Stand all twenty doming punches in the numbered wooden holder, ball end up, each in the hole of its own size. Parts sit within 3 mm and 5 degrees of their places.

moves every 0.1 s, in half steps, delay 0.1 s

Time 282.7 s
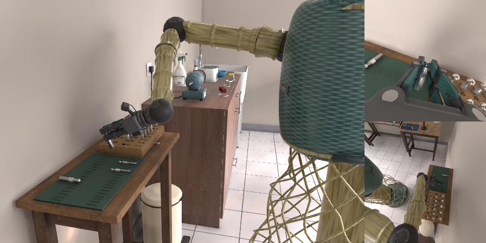C518 R432592515410538520520496598016e496503602

R536502556504494539500
R537504561504494539500
R536510558502494532500
R530522550501496522500
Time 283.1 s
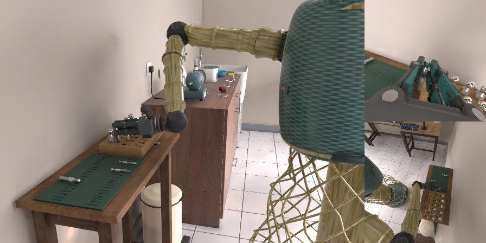C518 R440592528402511515515500599016e499508611

R522526535503498512500
R510516517501500506500
hold
hold
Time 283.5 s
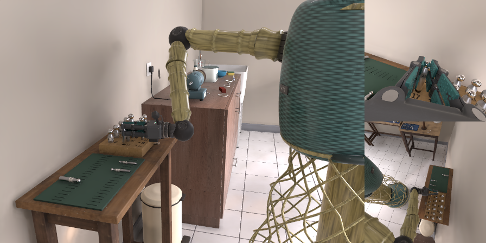C518 R445596536401499512512501599016e501513615

hold
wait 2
R498498498
hold
hold
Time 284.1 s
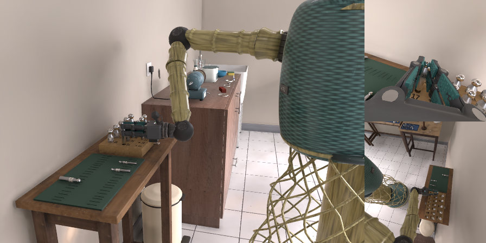C518 R445596536401499513513501599016e501513615

hold
R500506500
R500514500
R500512498
R500506498
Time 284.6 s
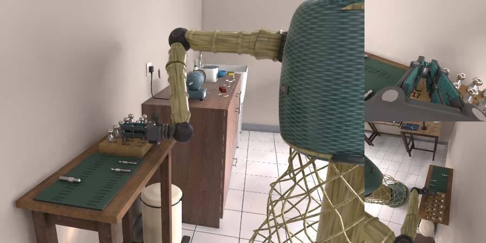C518 R445598536401499513513501599016e501514614

hold
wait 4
R502500500
hold
hold
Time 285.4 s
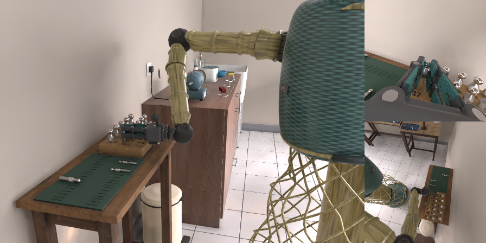C518 R445599536401499513513501599016e500515614

hold
R502512502
R502526502
R502532500e492520485
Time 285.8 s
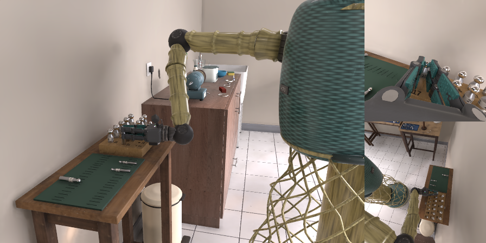C518 R445600536401499512512501599016e500515614

R502528500
R502516500
hold
hold
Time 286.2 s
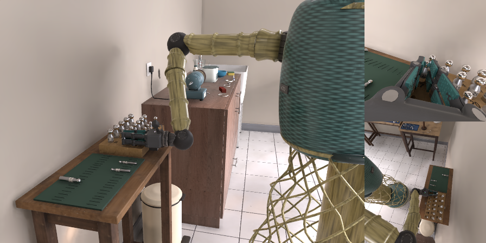C518 R445605536401499512512501599016e499519612

hold
R502498500500500500510
R502498500500500500506
hold
hold
